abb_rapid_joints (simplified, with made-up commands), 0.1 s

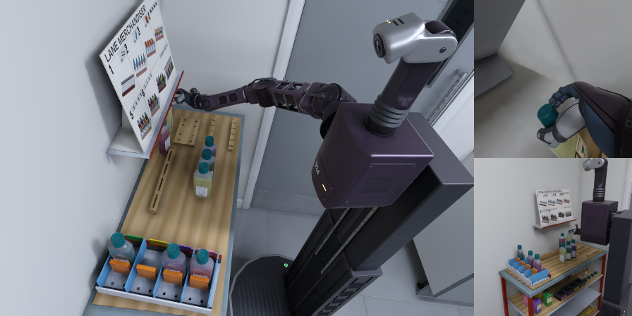R joints 33 60 -59 42 114 18 55, 546 -614 170, 93 10 -34, 10 -99 0, 48, tips 13 9 105, 20 69 105, 6 70 106, -9 34 55, -18 33 50. Torso joints 855. Base. Camera 447 432 954, -15 -66 -73, -99 10 12
MoveAbsJ [33.2,59.6,-59.0,42.1,114.1,18.3,54.6], v10, fine, tool0;
g_MoveTo 47.8;
Set_thumb [12.7,9.0,104.6];
Set_index [20.2,69.1,105.4];
Set_middle [5.8,69.8,105.7];
Set_ring [-8.6,34.1,55.3];
Set_little [-17.7,32.8,49.7];
Set_torso [854.5];
Set_base [0.0,0.0,0.0];

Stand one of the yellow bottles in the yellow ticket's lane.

g_MoveTo 39.8;
Set_thumb [12.7,13.0,104.6];
Set_index [20.2,64.1,105.4];
Set_middle [5.8,64.2,105.7];
Set_little [-17.4,32.5,49.3];
Set_base [-0.1,0.1,0.0];
